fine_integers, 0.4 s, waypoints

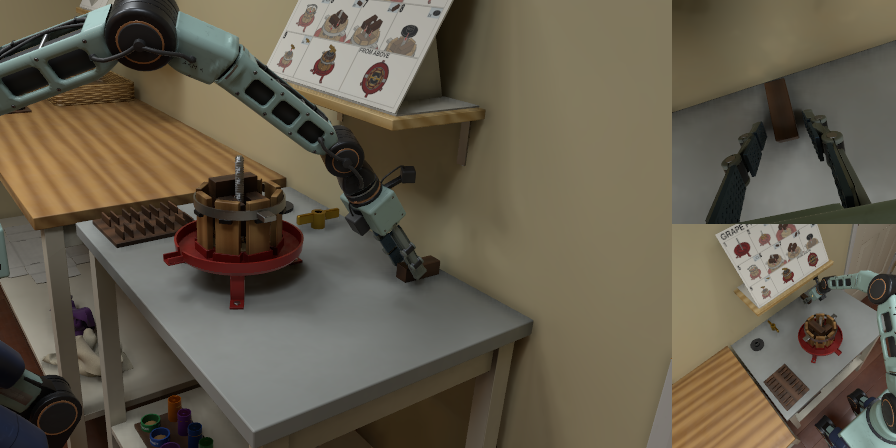R 749 -251 38, 57 0 -82, 0 -100 0, 53. Base. Camera 19 -1106 550, 51 77 -37, 84 -54 5
74867,-25081,3827,29966,40,9422,5279,0,0,0

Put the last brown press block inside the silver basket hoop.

74864,-25058,3809,29963,38,9427,1780,-9,-8,0
